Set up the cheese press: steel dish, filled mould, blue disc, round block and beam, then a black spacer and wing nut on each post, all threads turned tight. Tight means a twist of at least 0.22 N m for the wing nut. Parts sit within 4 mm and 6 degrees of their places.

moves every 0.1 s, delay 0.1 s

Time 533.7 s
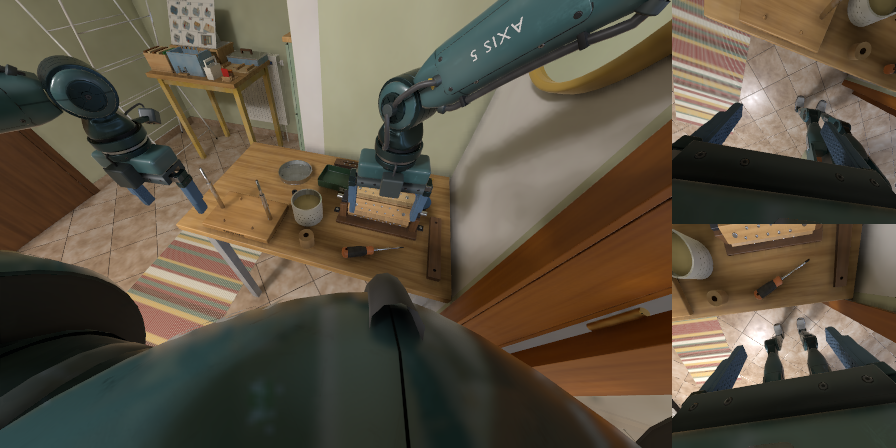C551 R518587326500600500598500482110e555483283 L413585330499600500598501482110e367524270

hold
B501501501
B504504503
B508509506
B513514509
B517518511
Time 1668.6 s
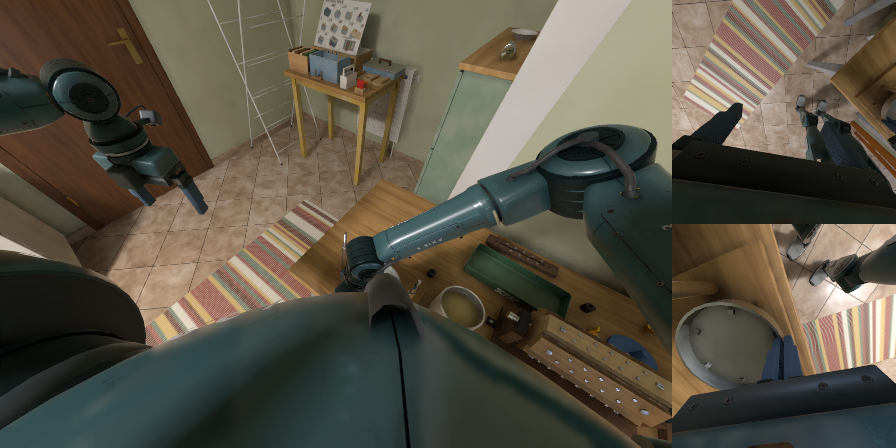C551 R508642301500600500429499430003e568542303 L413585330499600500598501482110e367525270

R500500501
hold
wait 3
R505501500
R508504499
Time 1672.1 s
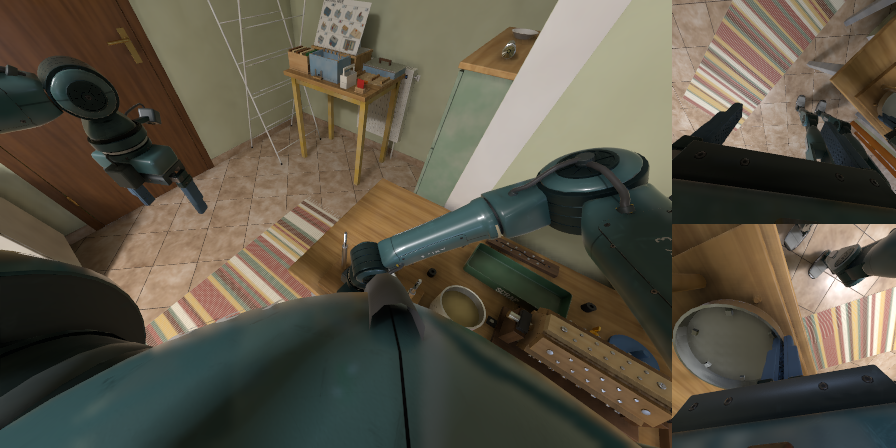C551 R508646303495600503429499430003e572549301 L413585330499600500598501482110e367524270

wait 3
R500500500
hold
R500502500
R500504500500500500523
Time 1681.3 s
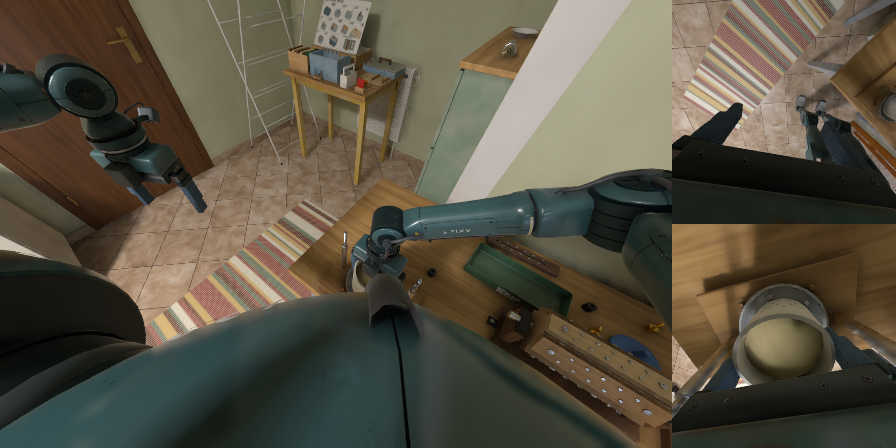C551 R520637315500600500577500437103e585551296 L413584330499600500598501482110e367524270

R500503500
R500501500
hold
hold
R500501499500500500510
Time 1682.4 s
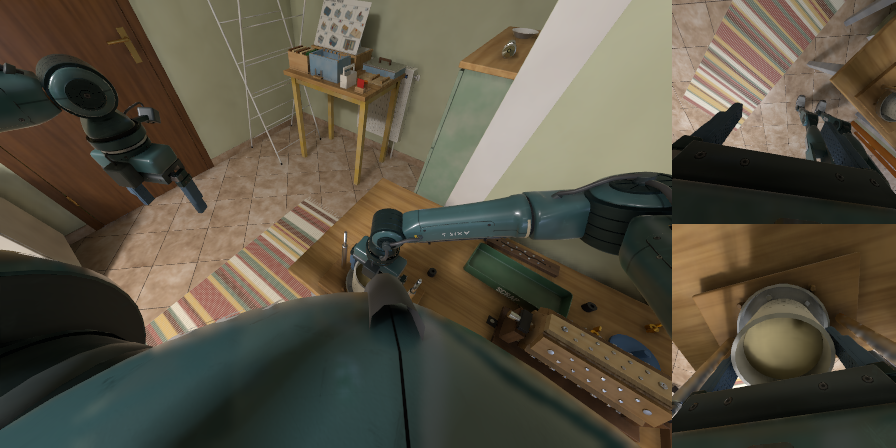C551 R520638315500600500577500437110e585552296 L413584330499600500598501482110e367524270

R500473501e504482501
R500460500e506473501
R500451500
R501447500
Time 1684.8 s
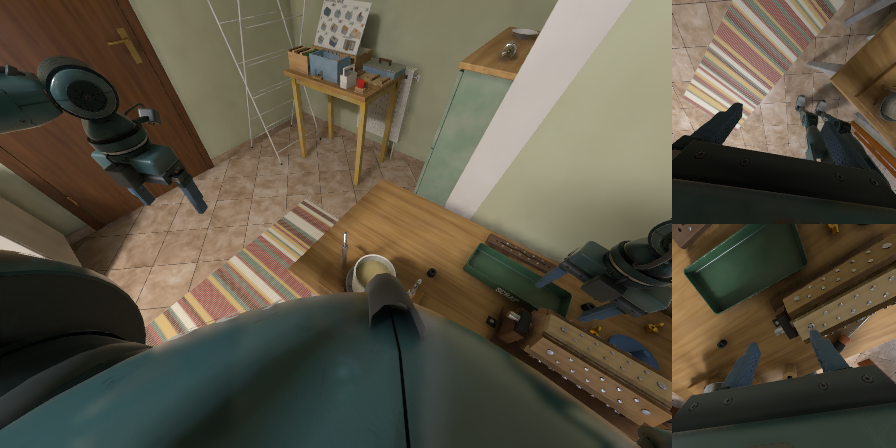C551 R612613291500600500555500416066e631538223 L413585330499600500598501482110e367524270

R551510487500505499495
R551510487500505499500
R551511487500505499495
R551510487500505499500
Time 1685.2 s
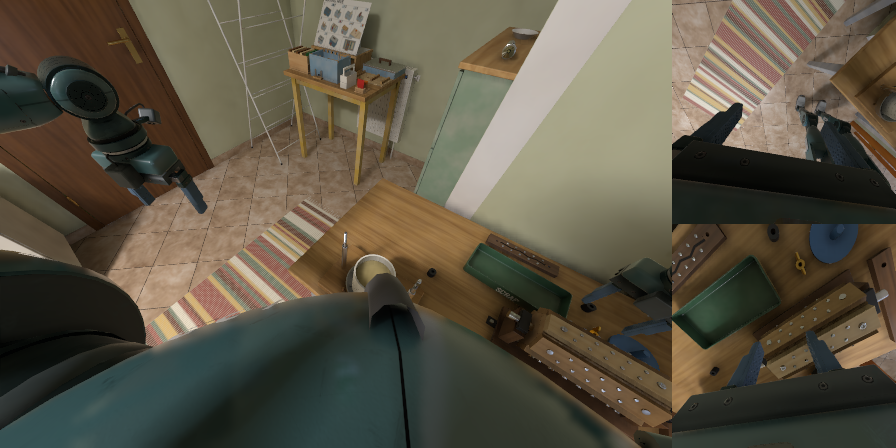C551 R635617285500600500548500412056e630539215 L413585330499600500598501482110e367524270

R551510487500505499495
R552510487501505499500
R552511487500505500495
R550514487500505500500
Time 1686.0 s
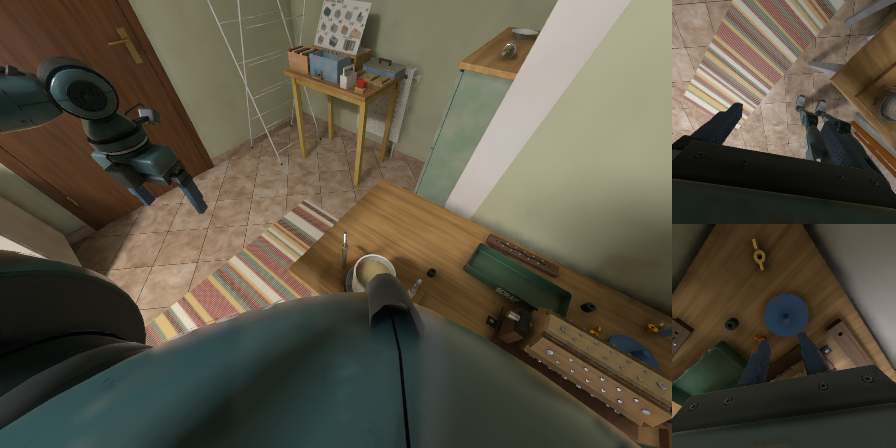C551 R675633274499600500536501407036e631541225 L413585330499600500598501482110e367525270

R503527499
R500514500
hold
hold
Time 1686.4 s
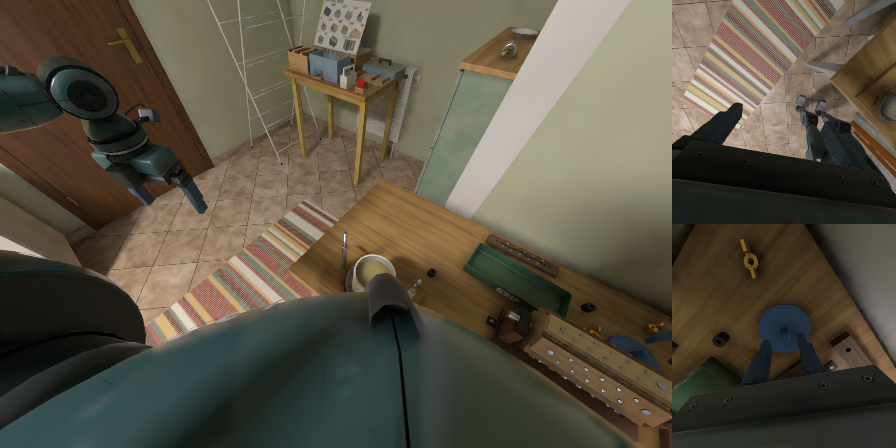C551 R677642273500600500536500407035e630545233 L413585330499600500598501482110e367524270

hold
hold
R498508499
R496516498
R497520499
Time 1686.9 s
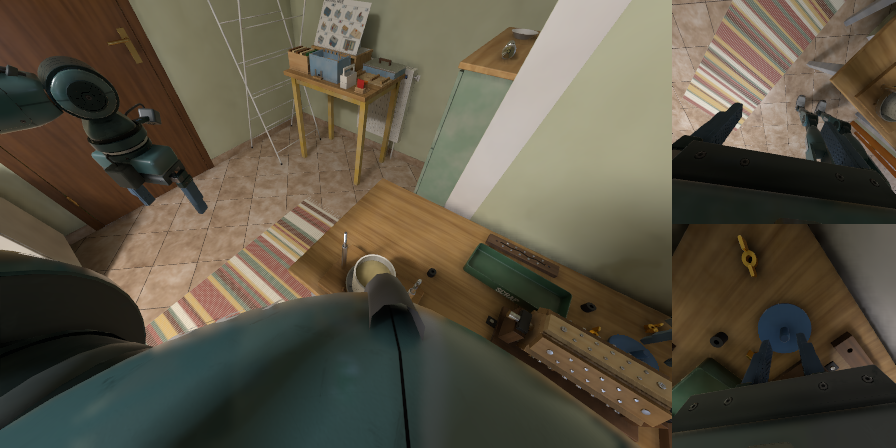C551 R676644273500600500536500407035e630546233 L413585330499600500598501482110e367524270

R499521499
R500520500
R500516500
R500509500
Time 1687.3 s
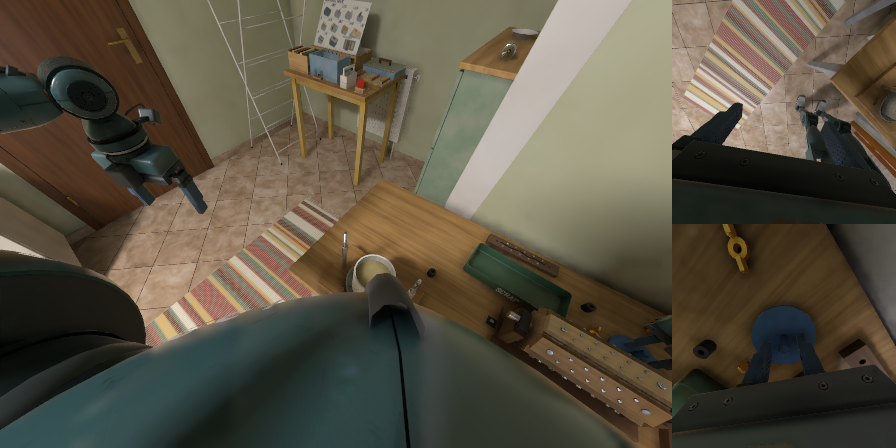C551 R675653273500600500536500407035e629551238 L413585330499600500598501482110e367524270

hold
hold
R500500500500501500495
R500500500
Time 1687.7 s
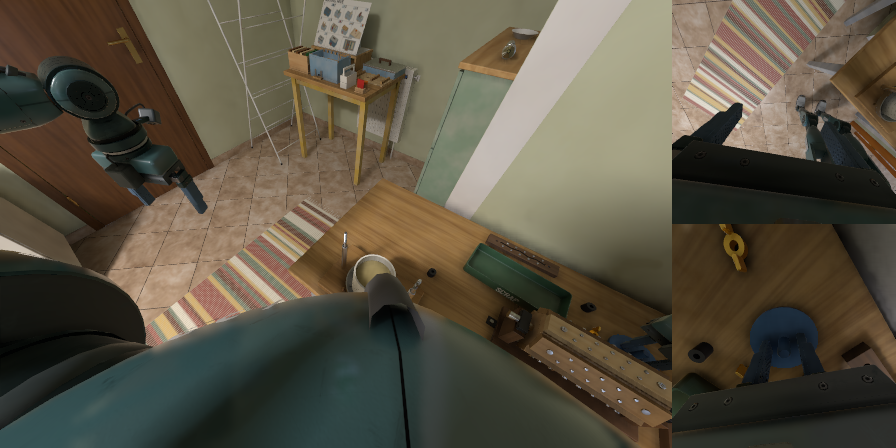C551 R675655273500600500536500407034e628553239 L413585330499600500598501482110e367524270

R500500500500500500495
hold
R500500500500500500495
hold
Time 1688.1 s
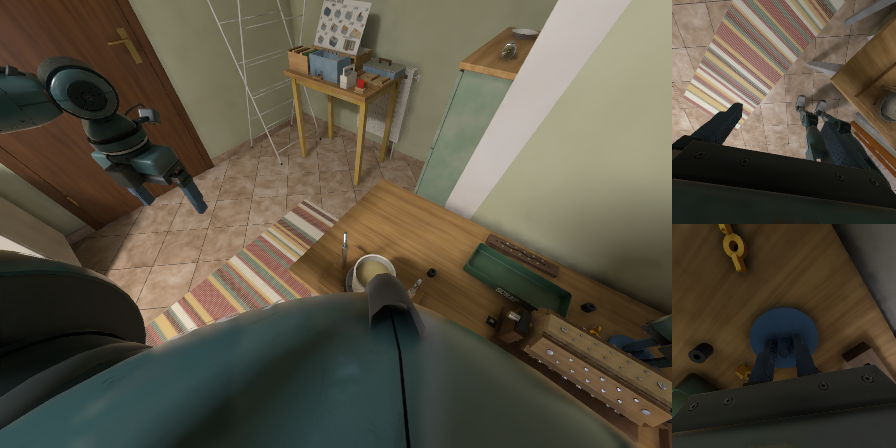C551 R675655273500600500535500406021e628553239 L413585330499600500598501482110e367524270

R500500500500500500495
hold
R500500500500500500495
hold
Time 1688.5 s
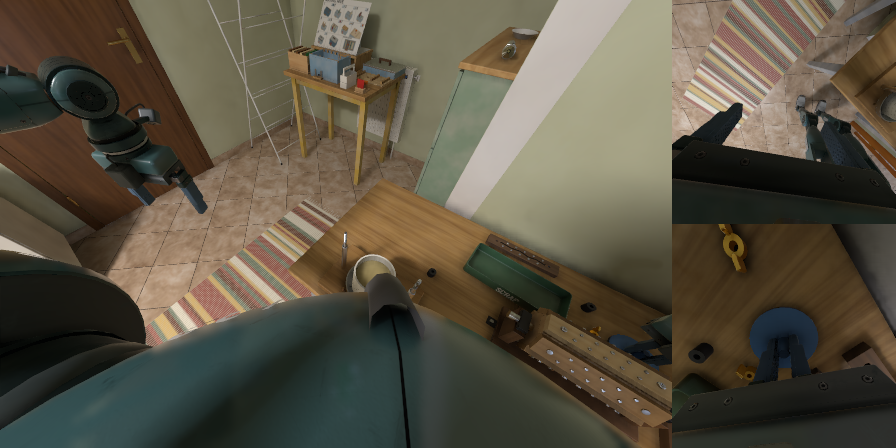C551 R675655273500600500535500406015e628553239 L413585330499600500598501482110e367524270

hold
R500500500500500500505
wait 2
R500487500
R500473500
R500461500
R499452501
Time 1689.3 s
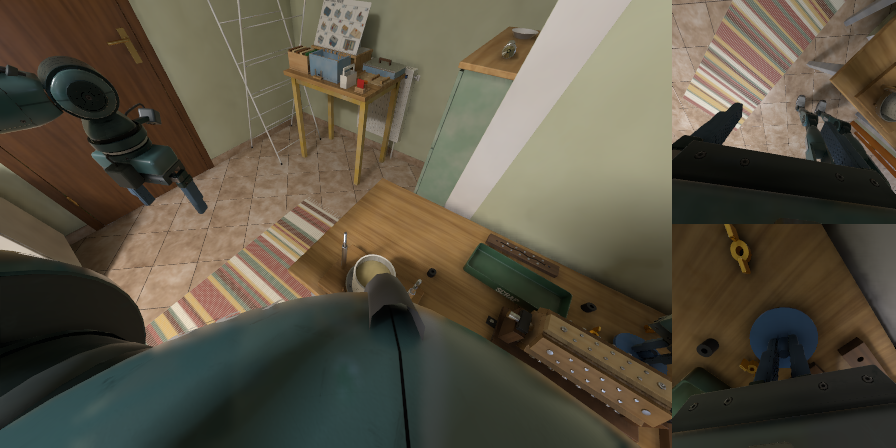C551 R675649273500600500535500406015e629548235 L413585330499600500598501482110e367524270

R497448502
R492450503500499500500
R481457508500497500500
R469466514500496501500
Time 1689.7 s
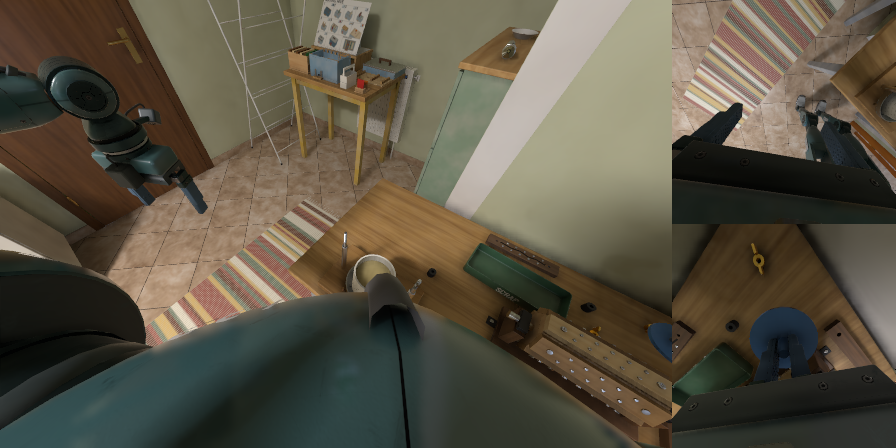C551 R674627274501600501536500407015e630540222 L413585330499600500598501482110e367524270

R459479519499496501500
R454491520499495501500
R452498521500495501500
R451500521500495501500
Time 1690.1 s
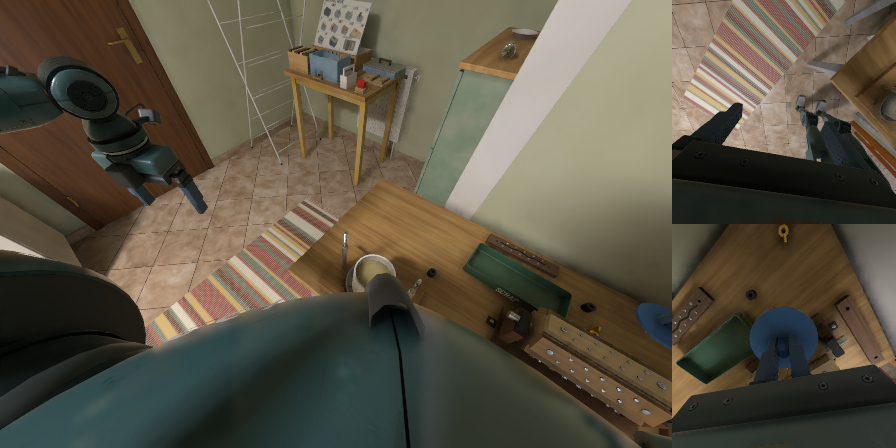C551 R657617281501600500542500409015e630539216 L413585330499600500598501482110e367524270

R451501521500495501500
R452501521500495501500
R452500521500495500500
R452500520500495500500
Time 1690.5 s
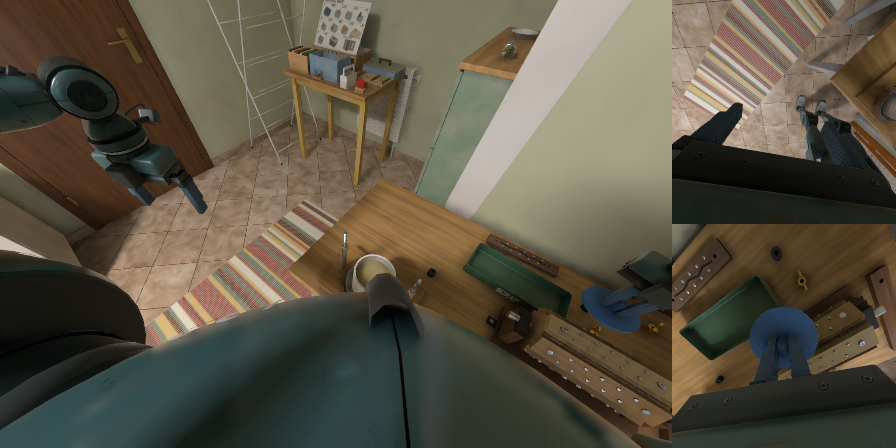C551 R636617290500600500549500413015e630539220 L413585330499600500598501482110e367524270

R452500520500495501500e502498525
R452500521500494501500e501496530
R452499521500494500500e499496533
R452500521500495500500e496498535
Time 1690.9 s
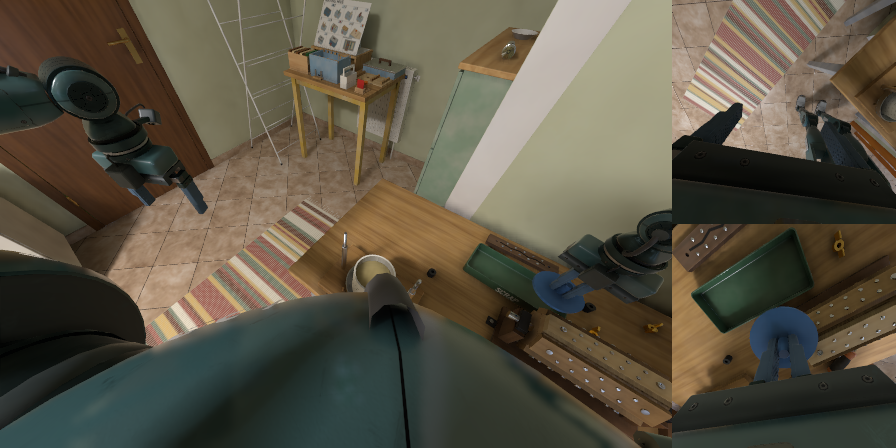C551 R615617300500600500556500417015e631538231 L413585330499600500598501482110e367524270

R452500521500495501500e494499537
R452500520500495501500e491499539
R452500521500495500500
R453500521500495500500
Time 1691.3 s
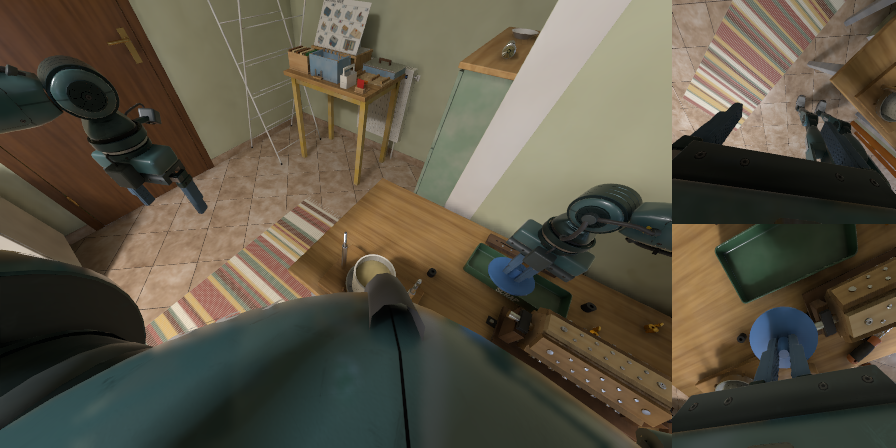C551 R593617309500600500562500422015e628538248 L413585330499600500598501482110e367524270

R453500521500495500500
R452500521501495500500
R452499521501495500500e475501541
R453500521500494500500e472499540
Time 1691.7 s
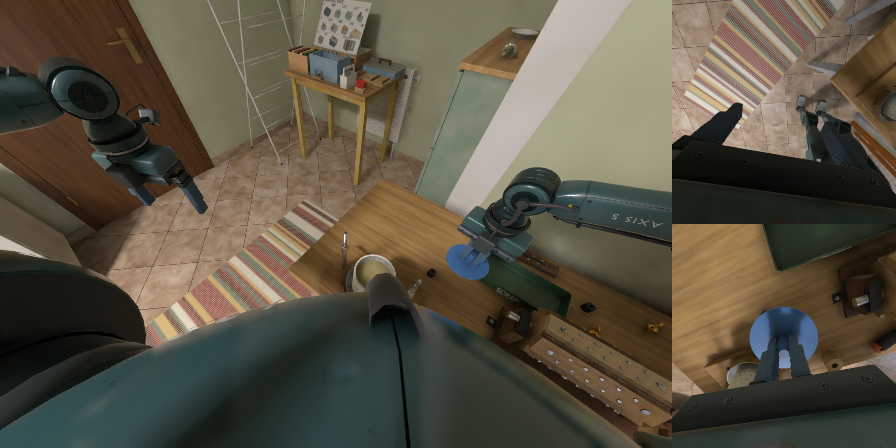C551 R572617319500600500568500427015e620539267 L413585330499600500598501482110e367524270

R453500521500494501500e470500537
R452500519500495501500
R451499515500496500500
R450500507501496500500
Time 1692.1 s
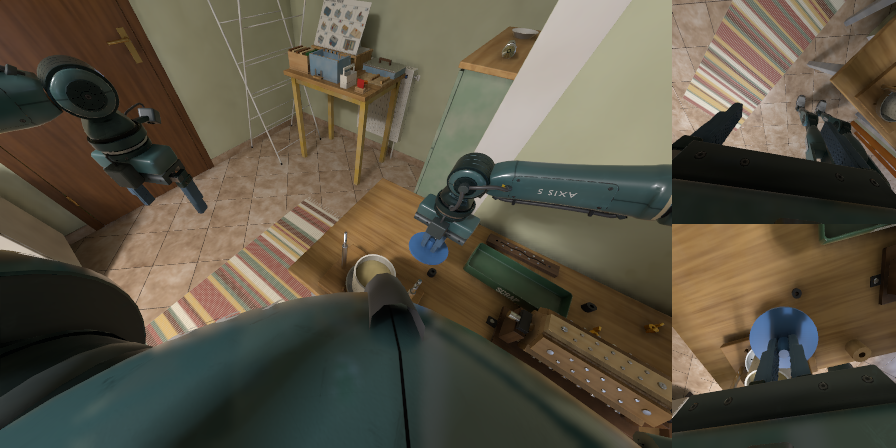C551 R551617328500600500574500432015e606539284 L413585330499600500598501482110e367524270

R452500493501496500500
R456500480
R463501470
R470504467
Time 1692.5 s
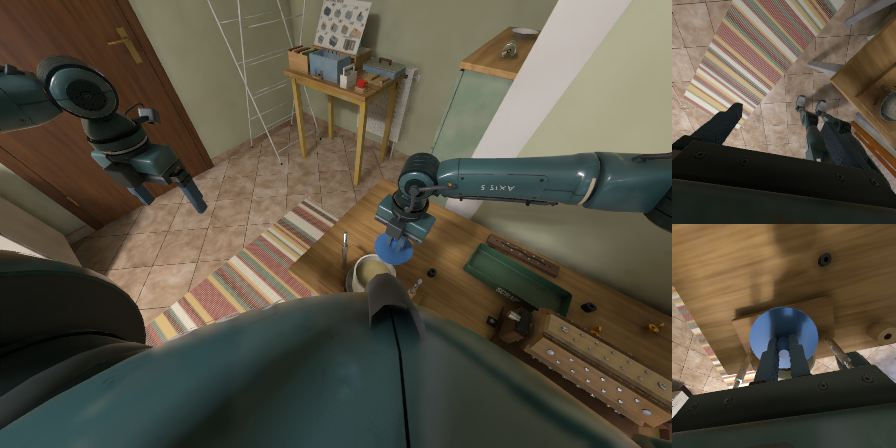C551 R530617325500600500577500436015e593540293 L413585330499600500598501482110e367524270

R481510476
R491514488
R497510496
hold
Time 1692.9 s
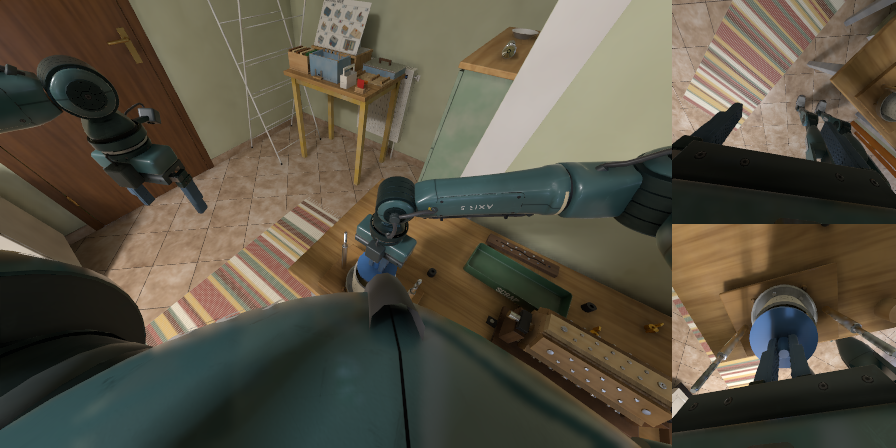C551 R520621315500600501577500436015e588543296 L413585330499600500598501482110e367524270

R500500500500499500500
hold
hold
hold
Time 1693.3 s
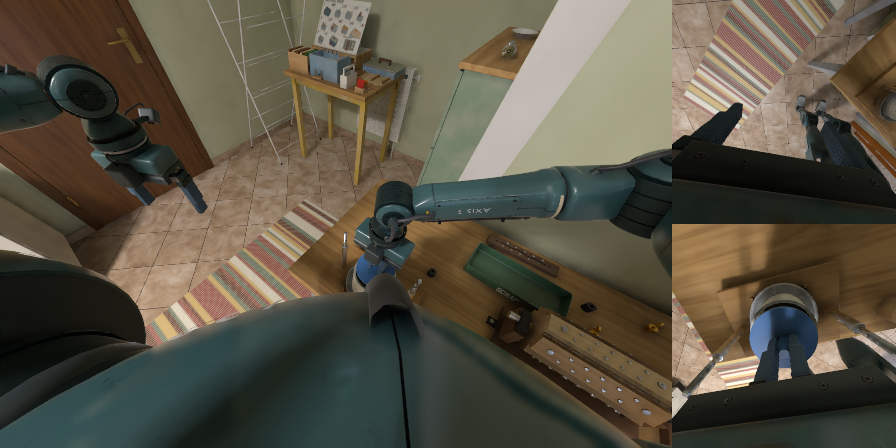C551 R520622315500600500578500437015e588544296 L413585330499600500598501482110e367524270

hold
R501501500
R501503501
R500505500
R500507500
R500511500
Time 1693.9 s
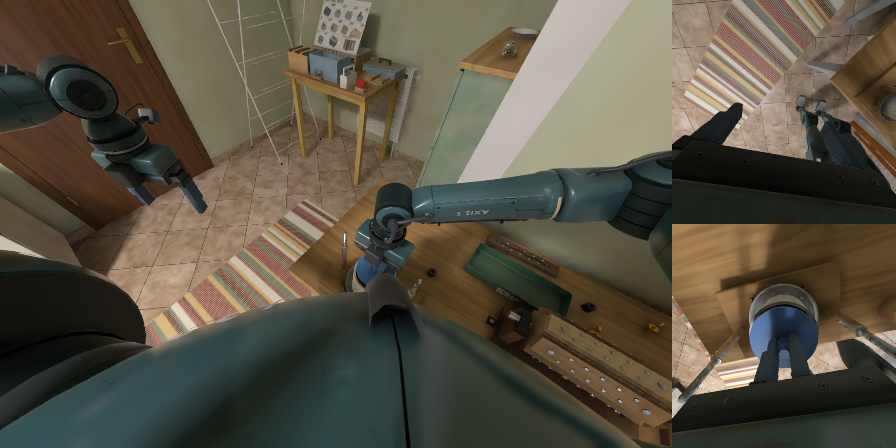C551 R520624315500600500578500437015e588545296 L413585330499600500598501482110e367524270

R500514500
R500515500
R500514500
R500509499
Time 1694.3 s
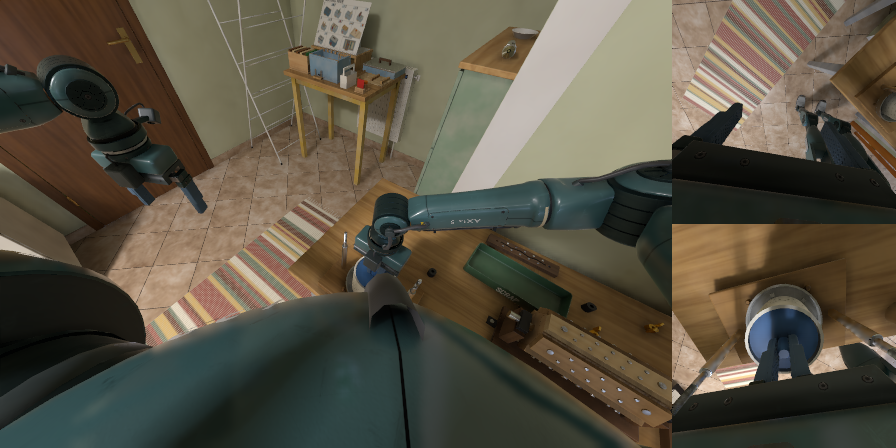C551 R520630315500600500578500437015e587548296 L413585330499600500598501482110e367524270

hold
hold
R500500500500500500519
hold
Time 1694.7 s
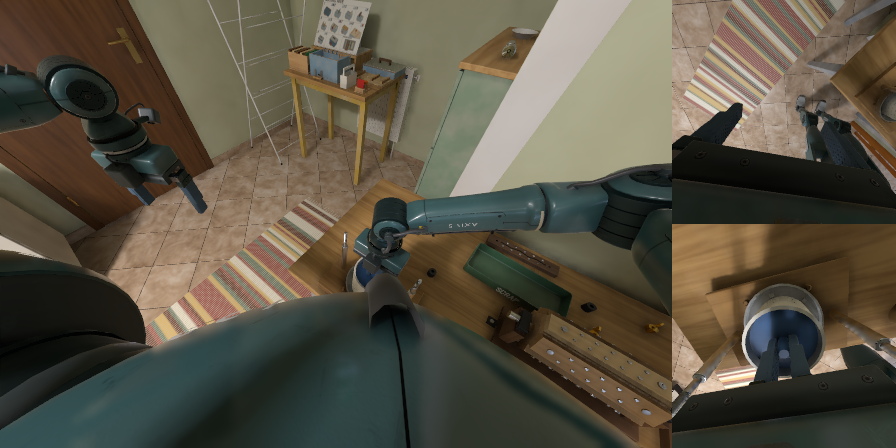C551 R520631315500600500578500437016e587549296 L413585330499600500598501482110e367524270

hold
hold
hold
hold
R500489501e501490501
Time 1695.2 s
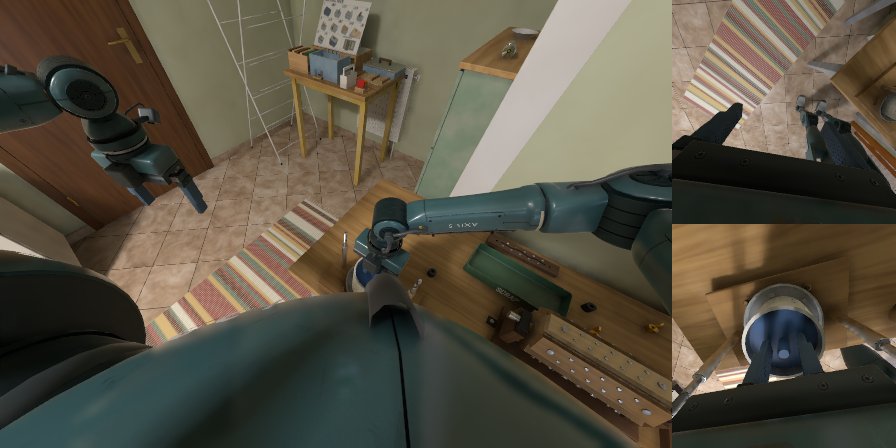C551 R520631315500600500578500437034e587549296 L413585330499600500598501482110e367524270

R500476501
R500466500
R500462500
R500467500
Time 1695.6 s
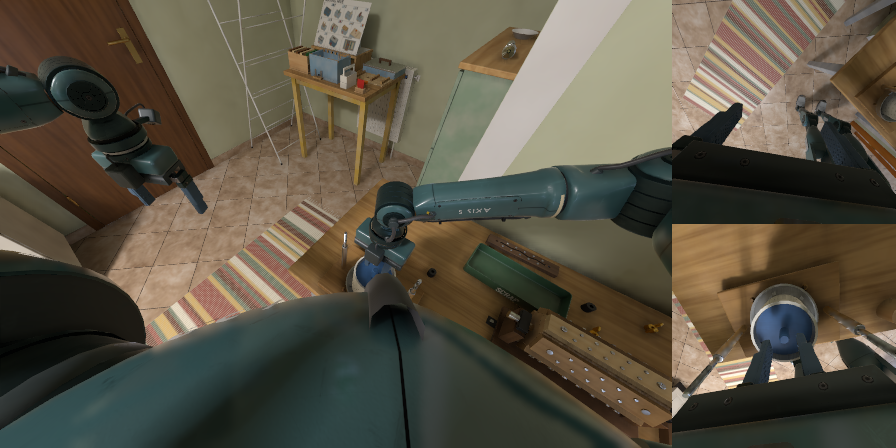C551 R520620315500600501578501437034e588543296 L413585330499600500598501482110e367524270

R500477500
R500488500
hold
hold
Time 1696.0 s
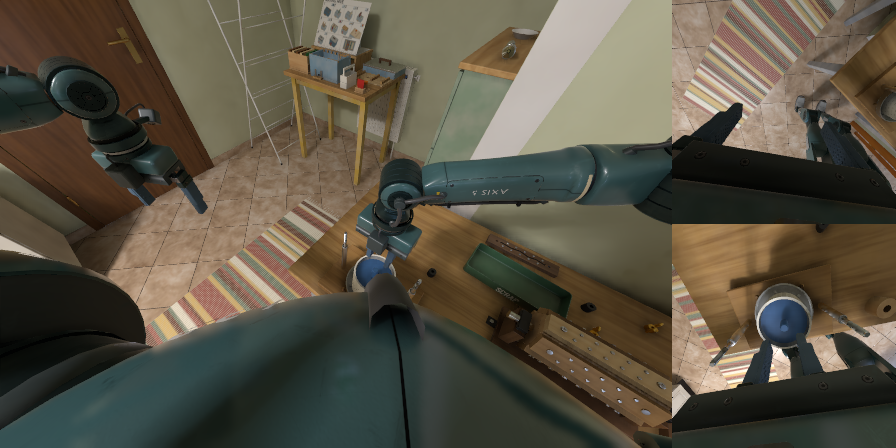C551 R520611315500600501578500437034e590538295 L413585330499600500598501482110e367524270

hold
B500501498
B498506493
B496513486
B495519479
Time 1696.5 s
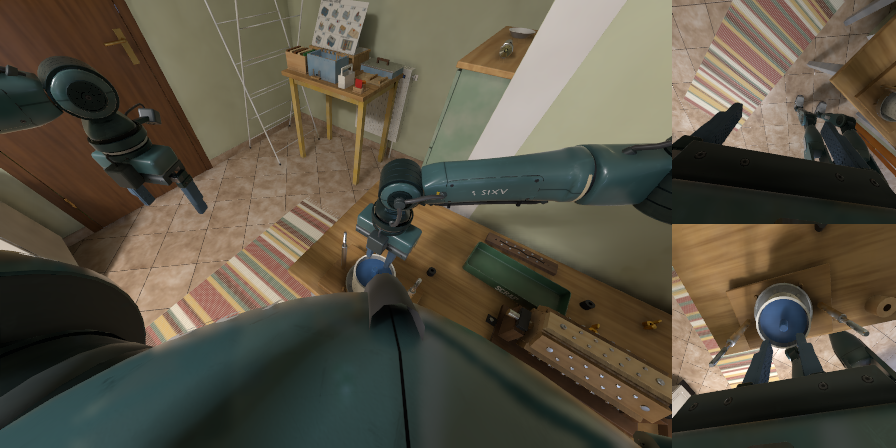C551 R520612315500600501578500437034e589538296 L413585330499600500598501482110e367524270

B494524473
B493529468
B492532464
B491533461
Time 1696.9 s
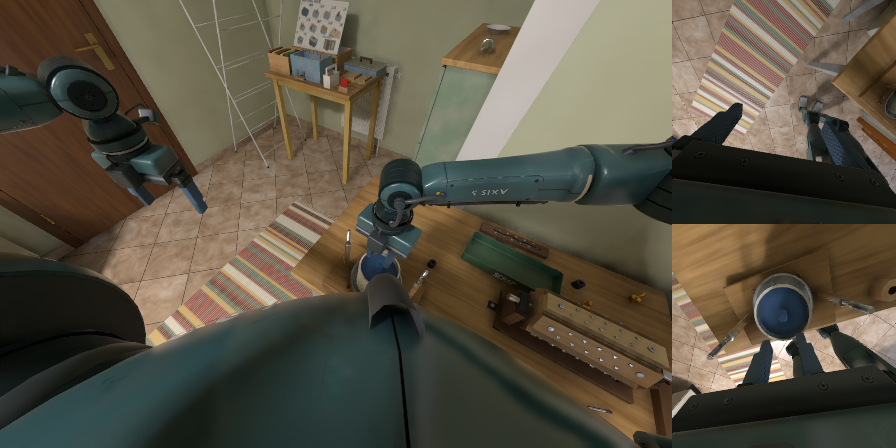C551 R520612315500600501578500437034e590538297 L413585330499600500598501482110e368524269

B491534461
B492533462
B493531465
B493528469
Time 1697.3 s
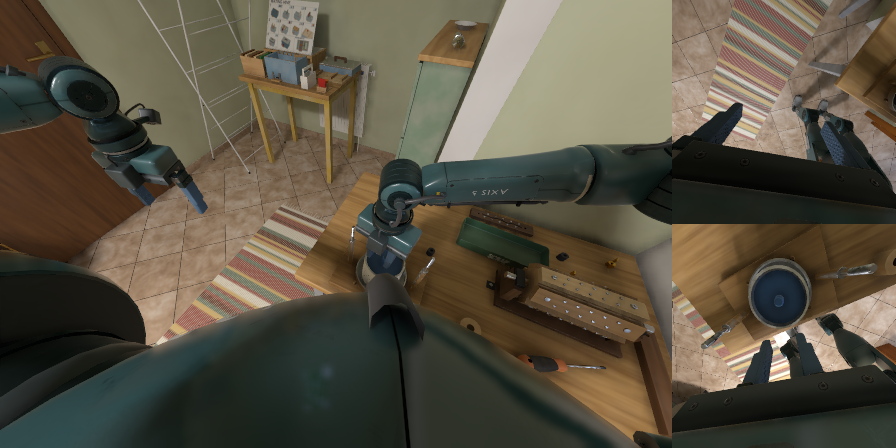C551 R520612315500600501578500437034e590538297 L413585330499600500598501482110e369524269

B494523474
B495517479
B497511486
B499505494
